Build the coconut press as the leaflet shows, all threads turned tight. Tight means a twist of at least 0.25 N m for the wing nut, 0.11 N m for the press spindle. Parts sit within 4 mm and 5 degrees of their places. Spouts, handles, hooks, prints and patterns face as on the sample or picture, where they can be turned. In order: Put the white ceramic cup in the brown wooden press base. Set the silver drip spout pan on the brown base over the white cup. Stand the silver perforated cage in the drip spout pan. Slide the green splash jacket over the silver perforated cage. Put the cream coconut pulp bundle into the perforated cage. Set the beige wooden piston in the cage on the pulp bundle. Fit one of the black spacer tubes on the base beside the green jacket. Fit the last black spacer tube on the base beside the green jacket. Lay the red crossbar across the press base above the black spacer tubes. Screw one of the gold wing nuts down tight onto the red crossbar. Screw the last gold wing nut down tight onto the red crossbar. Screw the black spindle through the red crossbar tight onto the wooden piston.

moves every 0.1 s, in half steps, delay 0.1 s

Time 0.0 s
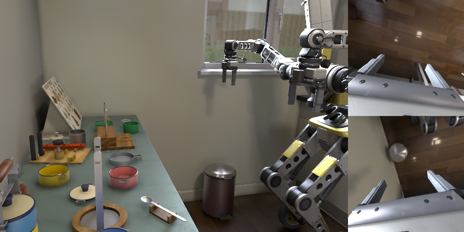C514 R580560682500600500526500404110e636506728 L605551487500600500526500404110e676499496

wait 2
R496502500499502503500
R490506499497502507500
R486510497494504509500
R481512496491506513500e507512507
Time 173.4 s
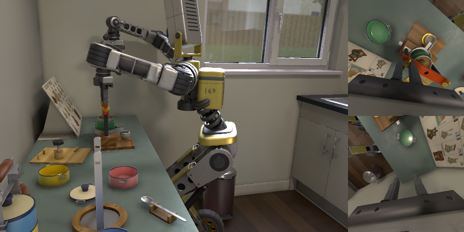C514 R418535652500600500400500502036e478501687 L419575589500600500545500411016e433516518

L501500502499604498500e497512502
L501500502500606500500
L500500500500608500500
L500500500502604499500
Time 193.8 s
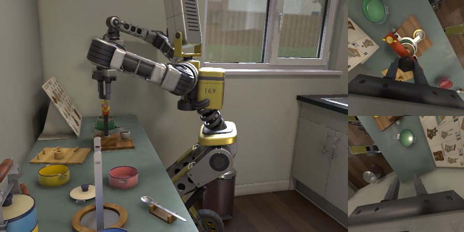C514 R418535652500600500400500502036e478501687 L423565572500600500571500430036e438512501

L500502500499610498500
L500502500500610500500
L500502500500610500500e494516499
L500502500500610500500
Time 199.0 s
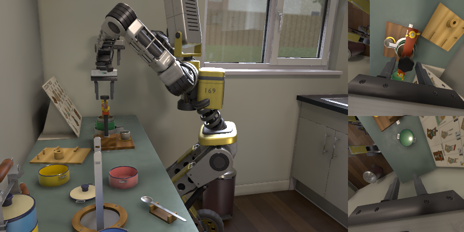C514 R418535652500600500400500502036e478501687 L423566572500600500404500472052e453485512

hold
L500500500500500500475
hold
hold
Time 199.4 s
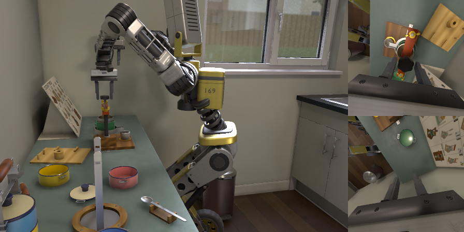C514 R418535652500600500400500502036e478501687 L423566572500600500404500472036e453485512

hold
L497500499500506500500
L498502501500528500500
L500502500500554500500
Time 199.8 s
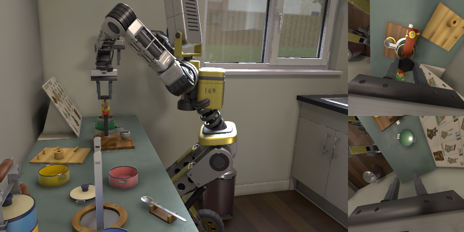C514 R419535652500600500400500502036e478501687 L423566572500600500403500476036e453485511

L500502500500582500500
L500502500500602500500
L500502500500608500500
L500502500500610500500
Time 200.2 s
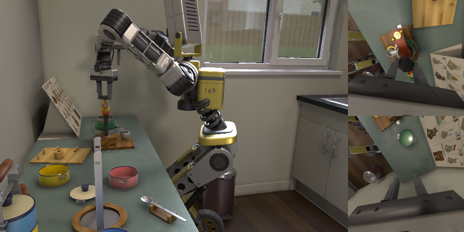C514 R418535652500600500400500502036e478501688 L423566572500600500405500530036e449490508

L500502500500610500500e485526488
L500502500500610500500
L500502500500610500500
L500502500500610500500
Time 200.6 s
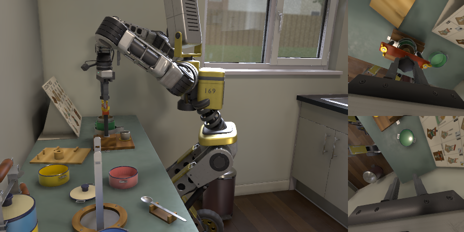C514 R418535652500600500400500502036e478501687 L423566572500600500467500594036e446496505

L500502500499610498500e487524494
L500502500499608498500
L500502500500608500500
L500502500500610500500
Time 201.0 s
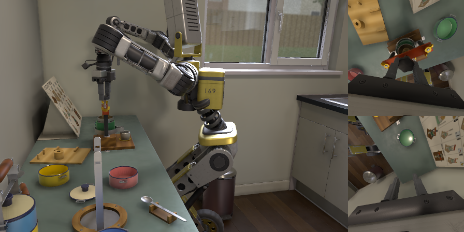C514 R418535652500600500400500502036e478501687 L423566572500600500547500588036e443502503

L500502500499610498500e491520496
L500502500499610498500
L500502500500610500500
L499502498500610500500e492518498
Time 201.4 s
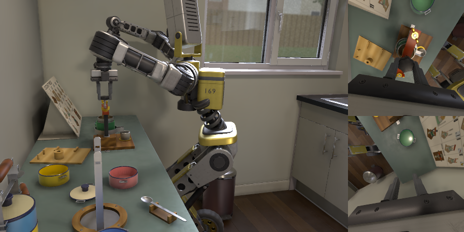C514 R418535652500600500400500502036e478501687 L423566572500600500597500525036e441507502

L499502498499610498500
L499502498500610500500
L499502498500610500500
L500502500500610500500e494516502
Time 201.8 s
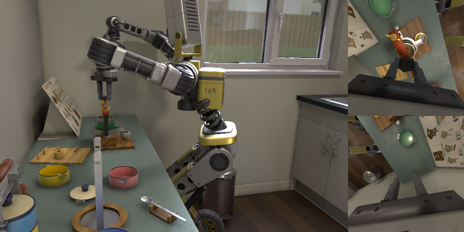C514 R418535652500600500400500502036e478501687 L423566572500600500584500446036e439511501

L500502500500608500500
L499502498500610500500
L499502498500610500500e496514500
L499502498500610500500
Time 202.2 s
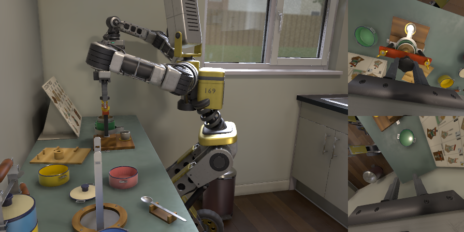C514 R418535652500600500400500502036e478501687 L423566572500600500517500401036e437515501

L500502500500610500500
L500502500500610500500
L500502500500610500500e497510502
L500502500500606500500
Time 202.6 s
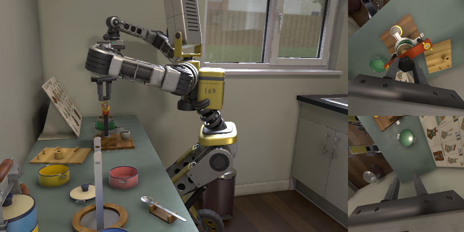C514 R418535652500600500400500502036e478501687 L423567572500600500439500421036e436519501

L500502500500590500500
L500502500500570500500
L500502500500540500500
L500502500500514500500
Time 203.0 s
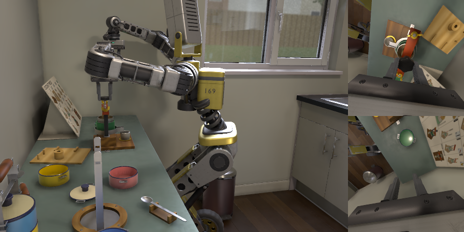C514 R418535652500600500400500502036e478501687 L423567572500600500405500470036e436521501

hold
hold
L500502500500500500516
hold
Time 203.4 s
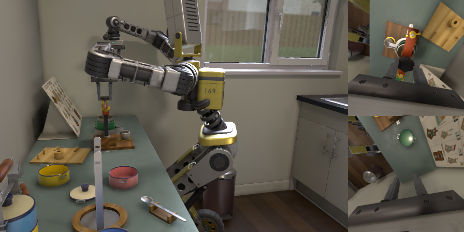C514 R418535652500600500400500502036e478501687 L423567572500600500404500473041e435522501

L500500500
hold
L500498500500484500500
L498500501500458500500
L498500501500430500500
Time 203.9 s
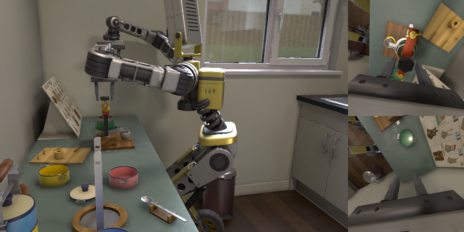C514 R418535652500600500400500502036e478501687 L423567572500600500405500468052e435521501

L500500500500408500500e504482500
L500500500500396500500
L500500500500392500500
L500500500500390500500
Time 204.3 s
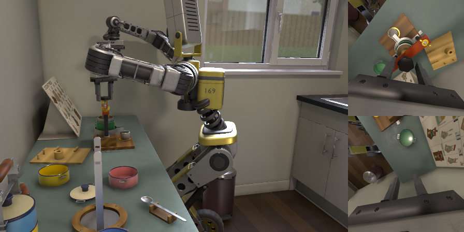C514 R418535652500600500400500502036e478501687 L423567572500600500443500418052e436519501

L500500500500390500500e507480500
L500500500500390500500
L500500500500390500500
L502500499500390500500
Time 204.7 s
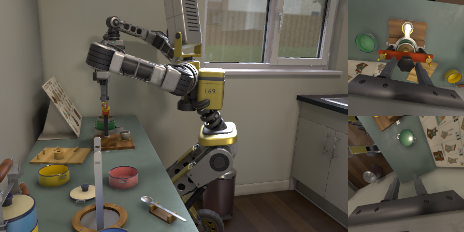C514 R418535652500600500400500502036e478501687 L423567572500600500522500402052e437515501

L500500500500390500500e506482501
L500500500500390500500
L500500500500390500500
L500500500500392500500e508478502
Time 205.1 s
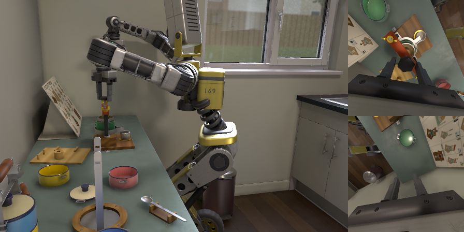C514 R418535652500600500400500502036e478501687 L423567572500600500587500450052e438512501

L500500500500392500500
L500498500500390500500
L500500500500390500500
L500500500500390500500e510476505
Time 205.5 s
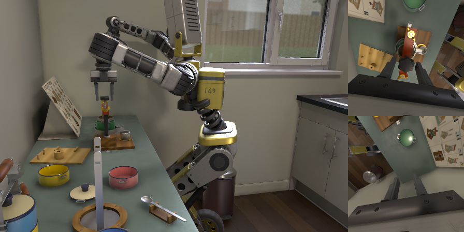C514 R418535652500600500400500502036e478501687 L423567572500600500595500530052e440508502

L500500500498390501500
L500500500498390501500
L500500500500390500500
L500500500500390500500e513474506
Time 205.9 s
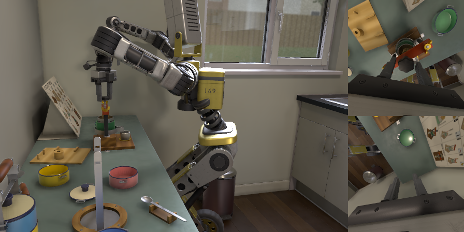C514 R418535652500600500400500502036e478501687 L423567572500600500542500591052e442503503

L500500500500390500500
L500498500500392500500
L500500500500392500500
L500500500500390500500e517468515
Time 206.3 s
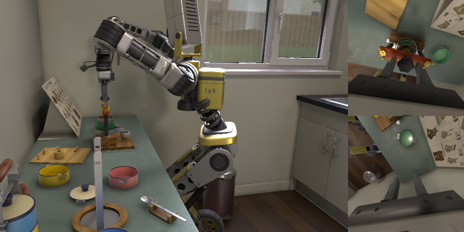C514 R418535652500600500400500502036e478501687 L423567572500600500462500593052e445497505

L500500500498390501500
L500500500498390501500
L500500500500390500500
L500500500500400500500
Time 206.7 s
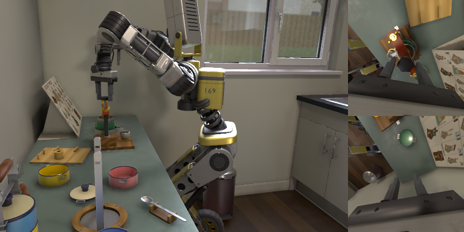C514 R418535652500600500400500502036e478501687 L423567572500600500410500544052e449491508

L500500500500418500500e519474519
L500498500500446500500e521474518
L500498500501476502500
hold
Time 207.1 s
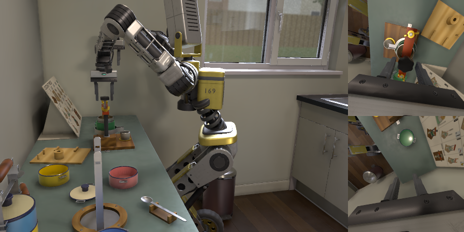C514 R418535652500600500400500502036e478501687 L423567572500600500402500478052e453485512

hold
hold
L500500500499500498497
hold
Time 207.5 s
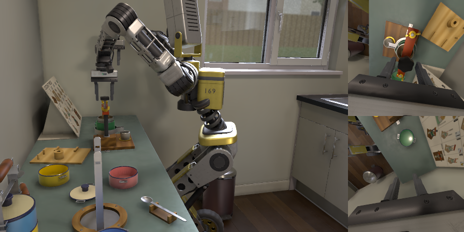C514 R418535652500600500400500502036e478501687 L423567572499600500404499472051e453485512

L500500500500500500497
hold
L500500500500500500497
hold
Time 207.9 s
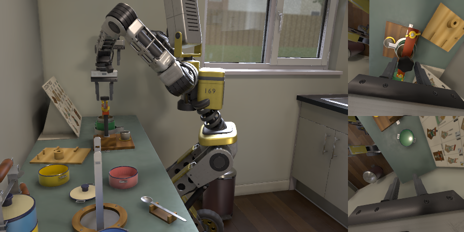C514 R418535652500600500400500502036e478501687 L423567572500600500404500472046e453485512

L500500500500500500497
hold
L500500500500500500497
hold
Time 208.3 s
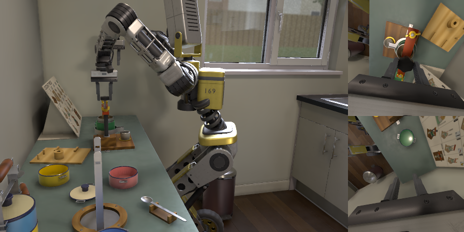C514 R418535652500600500400500502036e478501687 L423567572500600500404500472037e453485512

L498500501500500500497
hold
L497500499500500500497
hold
L498500501500514500497
L500502500500540500500
L500502500500568500500
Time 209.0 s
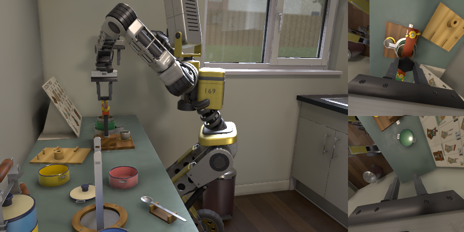C514 R418535652500600500400500502036e478501687 L423567572500600499404500473036e453485512

L500502500500590500497
L500502500502600499500
L500502500502604499500
L500502500500604500500
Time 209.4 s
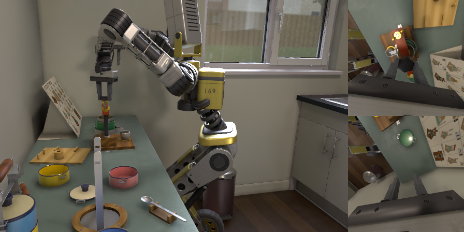C514 R418535652500600500400500502036e478501687 L423567572500600500407500537036e449490508

L500502500500604500500
L500502500500604500500e486522490
L500502500500604500500
L500502500500604500500
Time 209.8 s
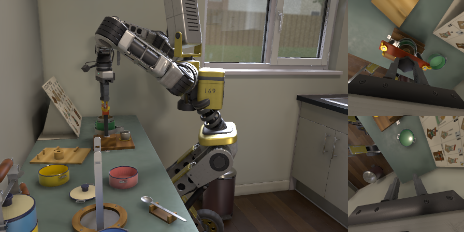C514 R418535652500600500400500502036e478501687 L423567572500600500460500592036e445496505

L500502500502604499500
L500502500500604500500
L500502500500604500500e492518495
L500502500500604500500
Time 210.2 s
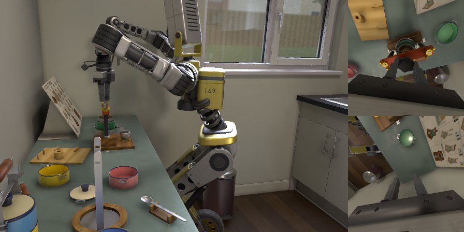C514 R418535652500600500400500502036e478501688 L423567572500600500537500593036e442502503

L500502500500606500500
L500502500499606498500
L500502500499604498500
L500502500500604500500e493516497
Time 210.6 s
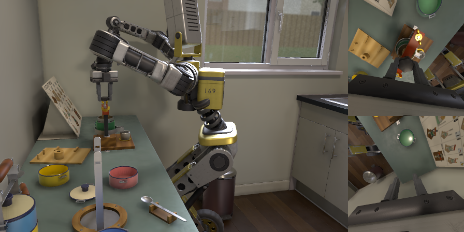C514 R418535652500600500400500502036e478501687 L423567572500600500588500548036e440507502

L500502500502604499500
L499502498502604499500
L499502498500604500500
L499502498500604500500e496512500
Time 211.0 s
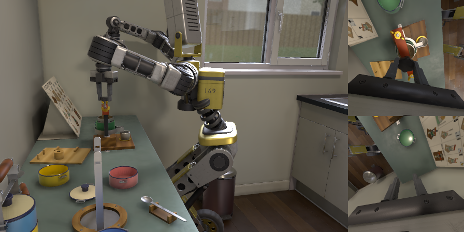C514 R418535652500600500400500502036e478501687 L423567572500600500593500463036e439511502

L500502500500604500500
L500502500500604500500
L499502498500606500500
L499502498500598500500
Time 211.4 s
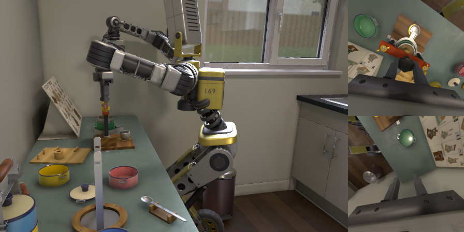C514 R418535652500600500400500502036e478501687 L423567572500600500539500408036e438514501

L499502498500582500500e497510499
L500502500500562500500
L500502500500544500500
L500500500500528500500
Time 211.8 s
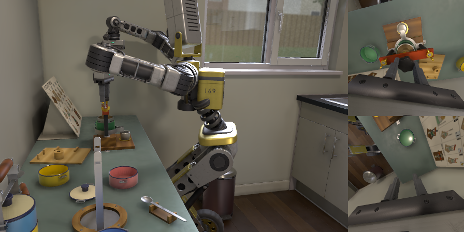C514 R418535652500600500400500502036e478501687 L423568572500600500478500402036e437517501

hold
hold
hold
L499500498500524500500
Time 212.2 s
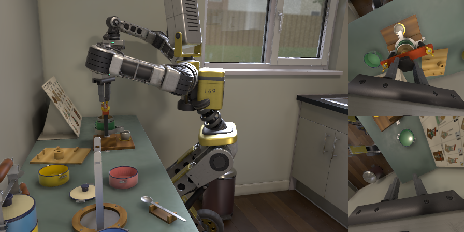C514 R418535652500600500400500502036e478501687 L423568572500600500466500406036e437518501

L500500500500548500500
L500502500500558500500
L500502500500558500500e498504501
L500502500500546500500
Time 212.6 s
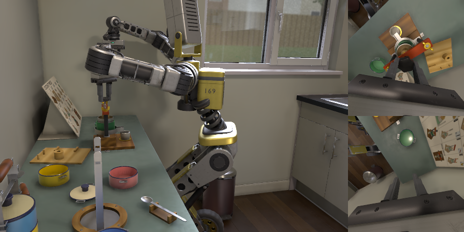C514 R418535652500600500400500502036e478501687 L423568572500600500441500419036e436519501

L500502500500532500500
L500500500500516500500
hold
hold
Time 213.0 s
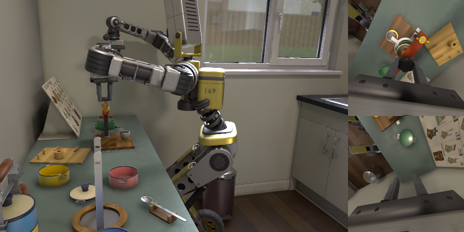C514 R418535652500600500400500502036e478501687 L423568572500600500422500437036e436520501

L500500500500500500516
hold
hold
hold
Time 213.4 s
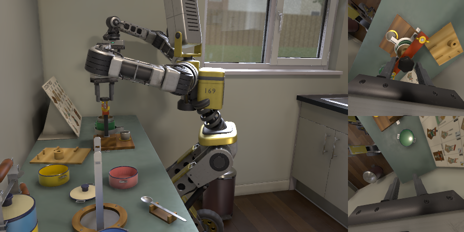C514 R418535652500600500400500502036e478501687 L423568572500600500422500437052e436520501

L498500501500496500500
L498500501500478500500
L500500500500456500500
L502500499500436500500
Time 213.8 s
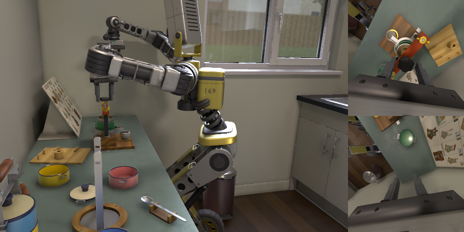C514 R418535652500600500400500502036e478501687 L423568572500600500427500432052e436520501

L500500500500422500500e504484500
L500500500500414500500
L500500500500416500500
L500502500500428500500
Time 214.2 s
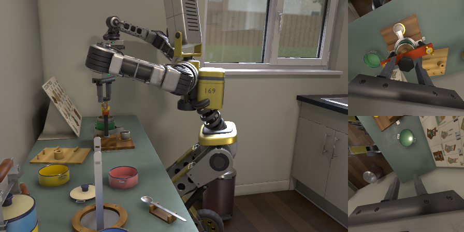C514 R418535652500600500400500502036e478501687 L423568572500600500474500404052e437517501

L500500500500444500500
L500500500500468500500
hold
hold
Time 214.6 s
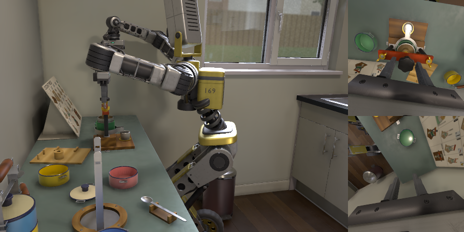C514 R418535652500600500400500502036e478501687 L423568572500600500514500401052e437516501

L500500500500502500497
hold
L500500500500500500497
hold
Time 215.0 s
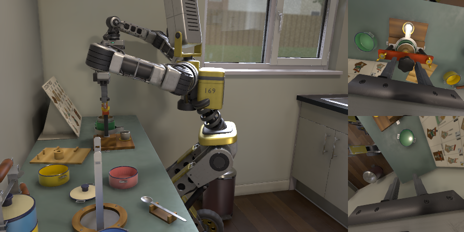C514 R418535652500600500400500502036e478501687 L423568572500600500515500401049e437516501

L500500500500500500497
hold
L500500500500500500497
hold
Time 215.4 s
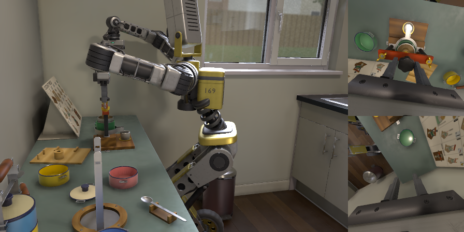C514 R418535652500600500400500502036e478501687 L423568572500600500515500401043e437516501

L500500500500500500497
hold
L500500500500500500497
hold
L500500500500504500497
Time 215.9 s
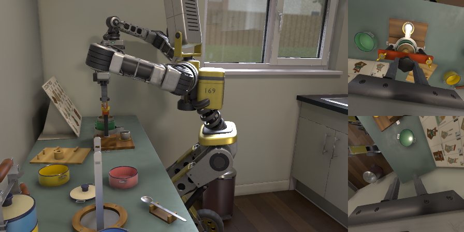C514 R418535652500600500400500502036e478501687 L423568572500600500515500401036e437516501

L500500500500524500500
L500500500500546500497e500500500
L500500500500556500500
L500500500500558500497
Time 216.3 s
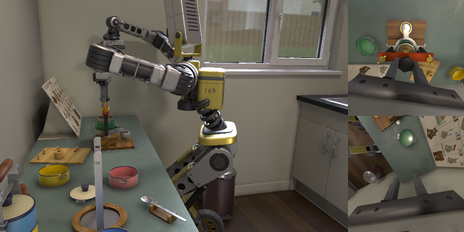C514 R418535652500600500400500502036e478501687 L423568572500600500503500400036e437516501

L500500500500548500500
L500500500500532500500
L500500500500516500500
L500500500500506500500
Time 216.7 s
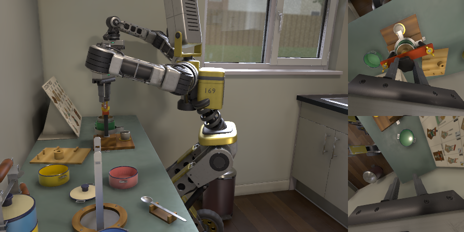C514 R418535652500600500400500502036e478501687 L423568572500600500464500407036e436518501

hold
hold
L500500500500502500520
hold
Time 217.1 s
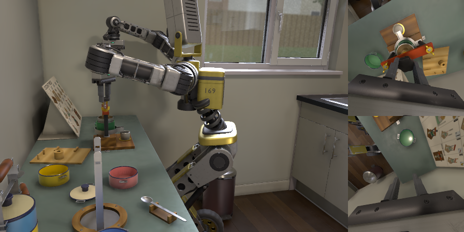C514 R418535652500600500400500502036e478501687 L423568572500600500462500407037e436518501

hold
hold
L500494500
L500482500
L504466502
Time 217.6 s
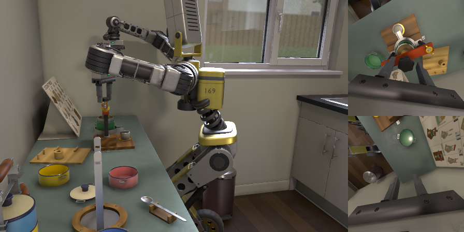C514 R418535652500600500400500502036e478501687 L423568572500600500462500408056e436518501

L507452507
L514438515
L523424526e506456529
L531418535e508448540
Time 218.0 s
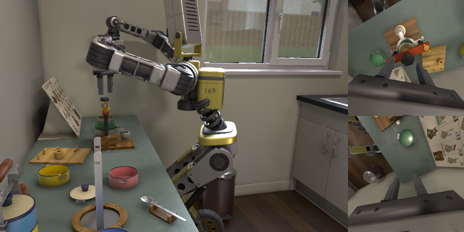C514 R418535652500600500400500502036e478501687 L424557574500600500461500408056e437513503

L534416540e509450544
L533424538e511454543
L530436533e520450535
L522458524e520456525
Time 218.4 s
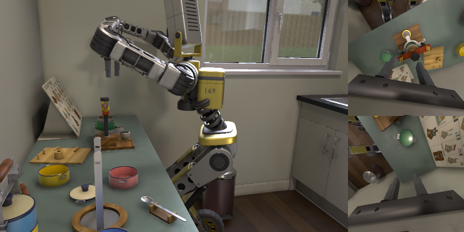C514 R418535652500600500400500502036e478501687 L432540581500600500461500408056e439502512

L511486514e512478511
L504504507
L501508502
hold
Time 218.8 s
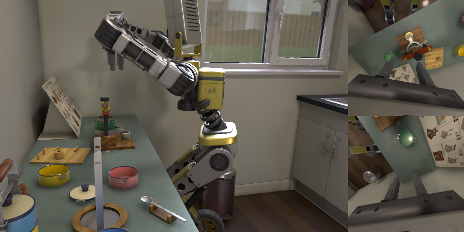C514 R418535652500600500400500502036e478501687 L435535585500600500462500408056e442497515

L500502500
hold
hold
hold
